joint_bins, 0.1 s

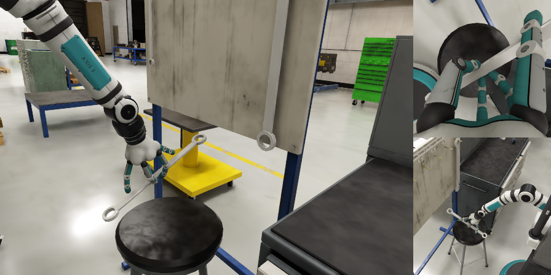R joints -94 63 81 2 12 90, 8 707 810, -4 41 -91, 100 3 -3, 21, tips 0 -18 146, 100 -33 140, 12 15 145, -11 16 145, -89 -29 145. Torso joints 755. Camera 680 305 1212, -70 64 -33, 66 75 4

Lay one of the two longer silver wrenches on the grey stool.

129 139 111 127 149 129 10 128 128 128 128 128 128 128 128 128 128 128 128 128 128 128 128
